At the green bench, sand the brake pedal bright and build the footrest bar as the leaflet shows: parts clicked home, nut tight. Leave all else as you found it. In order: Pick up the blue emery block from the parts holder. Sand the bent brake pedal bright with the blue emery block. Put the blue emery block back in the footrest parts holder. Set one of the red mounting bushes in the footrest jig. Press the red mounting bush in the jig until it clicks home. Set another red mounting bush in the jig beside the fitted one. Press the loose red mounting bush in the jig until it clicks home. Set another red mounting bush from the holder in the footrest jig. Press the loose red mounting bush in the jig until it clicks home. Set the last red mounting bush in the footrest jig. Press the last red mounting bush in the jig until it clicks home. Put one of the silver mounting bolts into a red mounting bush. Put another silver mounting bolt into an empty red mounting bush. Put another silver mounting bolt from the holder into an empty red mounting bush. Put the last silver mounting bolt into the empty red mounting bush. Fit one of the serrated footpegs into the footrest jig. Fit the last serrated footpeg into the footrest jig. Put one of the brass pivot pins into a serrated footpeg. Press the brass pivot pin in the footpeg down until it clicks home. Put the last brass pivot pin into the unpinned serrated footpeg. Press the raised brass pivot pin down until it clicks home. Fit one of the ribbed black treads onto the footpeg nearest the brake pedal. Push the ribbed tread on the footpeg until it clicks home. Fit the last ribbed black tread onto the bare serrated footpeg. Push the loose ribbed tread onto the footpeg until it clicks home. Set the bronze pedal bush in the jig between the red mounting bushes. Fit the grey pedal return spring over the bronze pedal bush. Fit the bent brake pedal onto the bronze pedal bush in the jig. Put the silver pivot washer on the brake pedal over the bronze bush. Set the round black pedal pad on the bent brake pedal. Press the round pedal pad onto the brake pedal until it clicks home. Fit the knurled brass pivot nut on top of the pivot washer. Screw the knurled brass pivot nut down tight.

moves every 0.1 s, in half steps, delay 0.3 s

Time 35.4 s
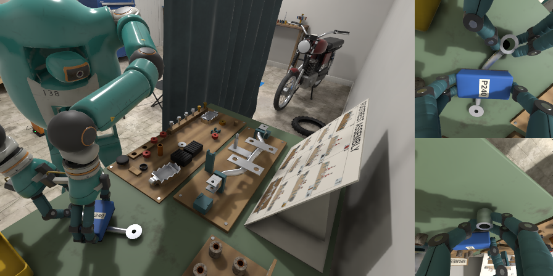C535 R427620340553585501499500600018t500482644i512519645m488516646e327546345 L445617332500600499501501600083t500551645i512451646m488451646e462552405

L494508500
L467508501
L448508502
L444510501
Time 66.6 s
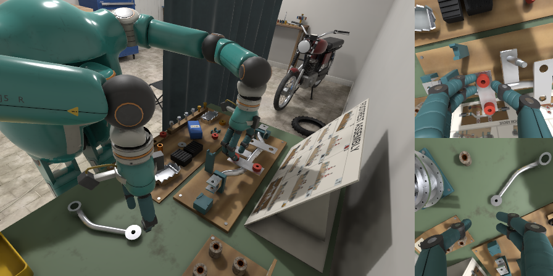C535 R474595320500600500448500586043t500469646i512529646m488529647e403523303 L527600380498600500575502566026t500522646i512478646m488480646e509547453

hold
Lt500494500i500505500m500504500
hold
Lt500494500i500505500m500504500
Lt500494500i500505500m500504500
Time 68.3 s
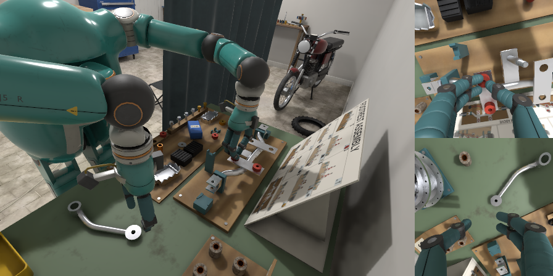C535 R474595320501600500448500586043t500469646i512529646m488529647e403523303 L527600380500600499575500566003t500511646i512491646m488490646e509547453

L503534503m500500502
Li500497503m500499502
L503534505i500496503
hold
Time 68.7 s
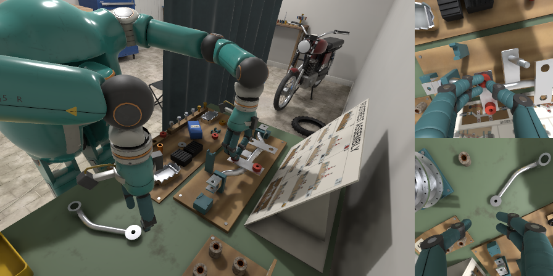C535 R474595320500600500448500586043t500469646i512529646m488529647e403523303 L527601380501600499575500566003t500512646i512492645m488491645e509548453

Li500495503m500498502
L502494499502500501500t500508499i500484503m500488503
L501476498t500519499i500472502m500476502
L478458511500514500500t500526499i500462499m500466500
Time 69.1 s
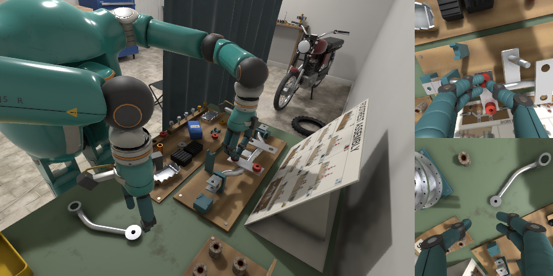C535 R474595320500600501448500586043t500469646i512529646m488529647e403523303 L527601379500600499575501566003t500512646i512492645m488491646e509548453

L447450535500534500500t500519500i500480499m500480499
L423462554502548501500t500509500i500494499m500492499
L415482560502554501500i500503500
L414496564501558502500i500504500m500501500
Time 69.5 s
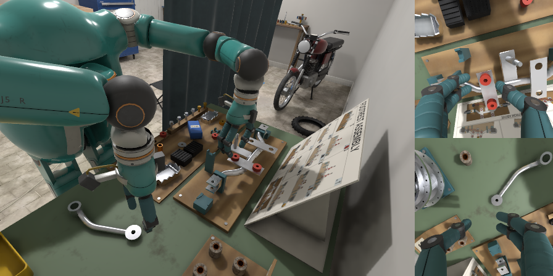C535 R475595320501600500448500586043t500469646i512529646m488529647e403523303 L524595381500600500580500560052t500533645i512462647m488465648e509546454

L413500563501560502500e502496561
L410502565501560502500
L411502563501558502500
L411508563501558502500
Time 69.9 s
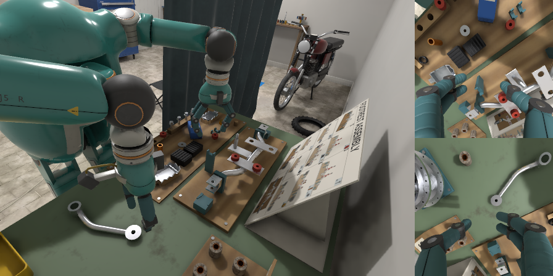C535 R475595320500600500448500586043t500469646i512529646m488529647e403523303 L505591395500600500597500523058t500538645i512462647m488462647e511545468

L413512562501558502500
L418528559501556502500
L428548553500548500500
L443560541502538501500
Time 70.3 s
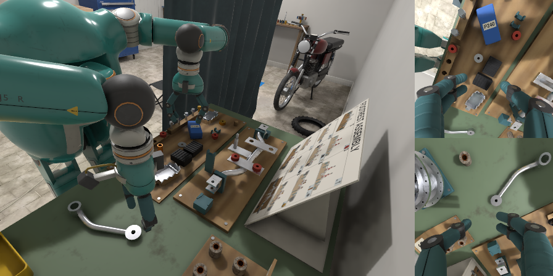C535 R474595320501600500448500586043t500469646i512529646m488529647e403523303 L486591409501600500598499479058t500538645i512463647m488462647e511544478

L462560527501526502500
L480546513501514502500
L493520504
L498504501
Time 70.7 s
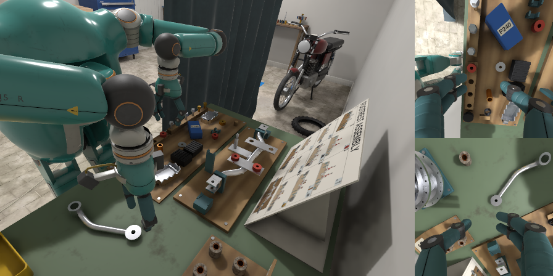C535 R474595320501600500448500586043t500469646i512529646m488529647e403523303 L472602420501600500585500448058t500538645i512463647m488462647e510549484

hold
hold
hold
hold
hold
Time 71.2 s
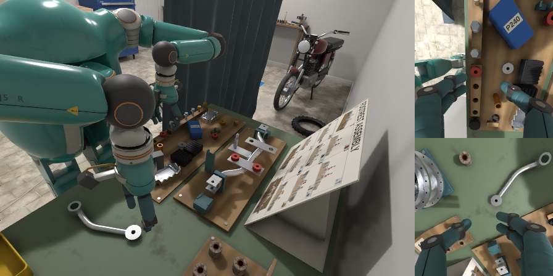C535 R474595320501600500448500586043t500469646i512529646m488529647e403523303 L470606421500600500583500444058t500538645i512463647m488462647e509553485

L494516507t500495501i500505500m500505500
L488532513
L487542517t500495500i500505500m500505500
L490544516t500495500i500505500m500506500e483564518
L492540512t500494500i500505500m500506500e481570516
L494530507t500495500i500505500m500506500e487540509
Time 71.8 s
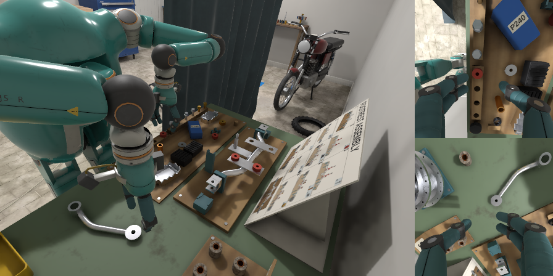C535 R474595320500600500448500586043t500469646i512529646m488529647e403523303 L469609423500600500583501445051t500534646i512466647m488466647e509555486

L498518501t500494500i500505500m500506500
L501508498t500494500i500505500m500506500
Lt500494500i500505500m500506500
Lt500494500i500505500m500506500
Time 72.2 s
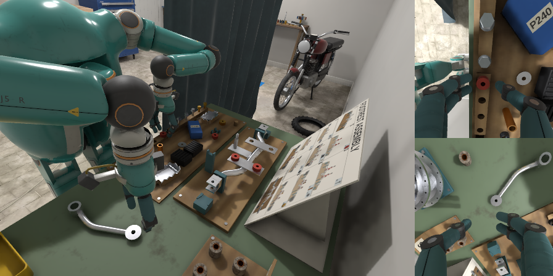C535 R474595320501600500448500586043t500469646i512529646m488529647e403522303 L467618425500600500583500445038t500527646i512472647m488473647e506566489

Lt500494500i500505500m500506500
Lt500494500i500505500m500506500
Lt500494500i500505500m500506500
Lt500500499i500505500m500501500
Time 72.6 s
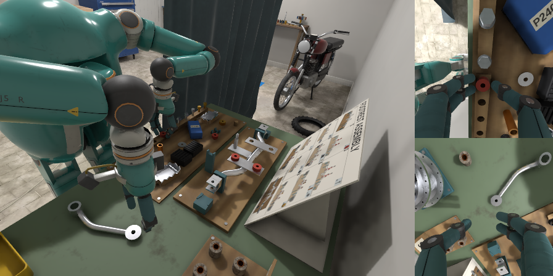C535 R474595320500600500448500586043t500469646i512529646m488529647e403523303 L467618425500600500583500445024t500520646i512478647m488480647e506567489

Lt500500499i500502500m500501499
Lt500492497i500504498m500507497
L500498500t500486495i500507497m500511496
L500488500t500486495i500508497e501502498
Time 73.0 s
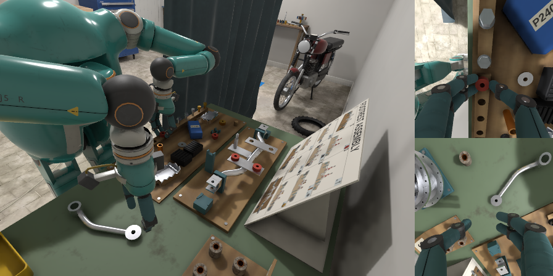C535 R474595320500600500448500586043t500469646i512529646m488529647e403523303 L467618425500600500583500445018t500517646i512482647m488482648e506566489

L500472500e491532495
L504452499500498500500t500488496e489542489
L511436497500494500500i500509497m500512496e506492485
L521420493500490500500t500486495i500510497m500513496e526420488
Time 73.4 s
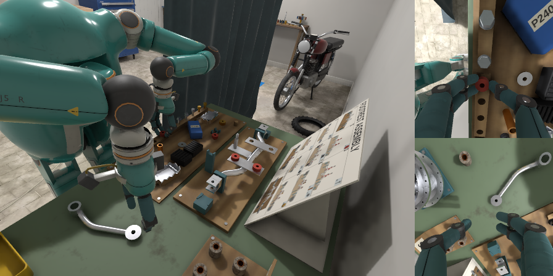C535 R474595320500600500448500586043t500469646i512529646m488529647e403523303 L467617425500600500583500445016t500516645i512483647m488483647e506567489

L532410488500484500500t500486494i500510496e530378498
L550420482500474500500e516392509
L568438477500466500500m500513495e507418514
L584462473500458500500e503444513
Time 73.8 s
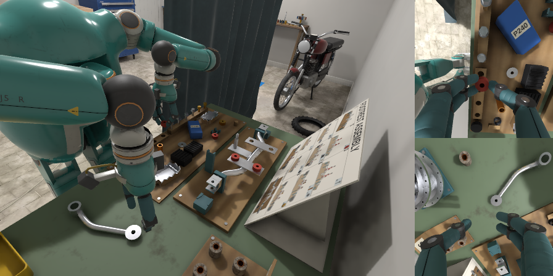C535 R474595320501600500448500586043t500469646i512529646m488529647e403523303 L471601424500600500586500449015t500516646i512483647m488483647e509556487

L593484471500454500500e500474506
L597496470500452500500t500485494i500511496m500514495e501492498
L597500470498452499500t500484493
L597502470501452498500
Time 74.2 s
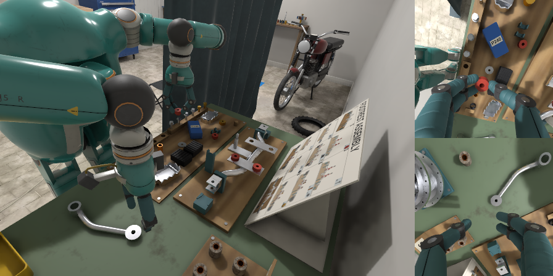C535 R474595320500600500448500586043t500469646i512529646m488529647e403523303 L484590419500600500596500471015t500515646i512483646m488483647e509545489

L597500470501454498500
L598498468499452498500
L595500470499452498500
L595500470501454498500
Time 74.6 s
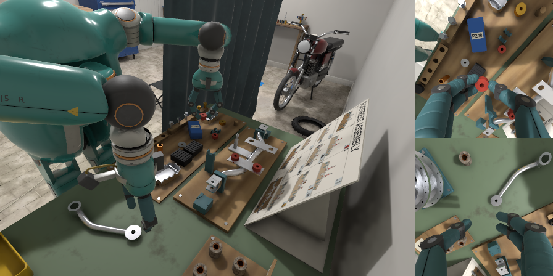C535 R474595320500600500448500586043t500469646i512529646m488529647e403523303 L505589412499600500600501507015t500515646i512483646m488483647e510544486

L595500470501454498500
L596502468499452498500
L596504468499452498500
L593510469501454498500
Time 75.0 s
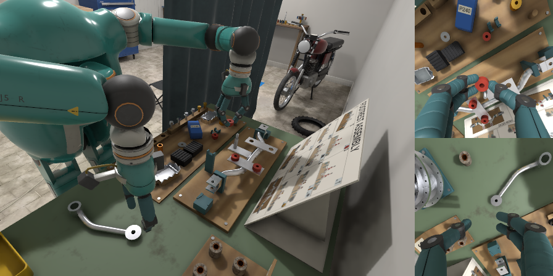C535 R474595320500600500448500586043t500469646i512529646m488529647e403522303 L526589405499600500591500542015t500515645i512483646m488483647e511544478

L584520471501458498500
L566528476499468498500
L548530484499478498500
L525520490501488498500
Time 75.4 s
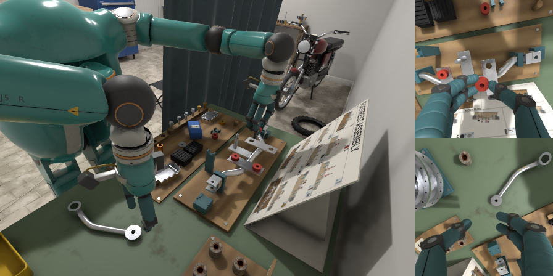C535 R474595320500600500448500586043t500469646i512529646m488529647e403522303 L549591398499600500567500574015t500515645i512483646m488483647e510543458

L507508496501496498500
hold
hold
L500500500
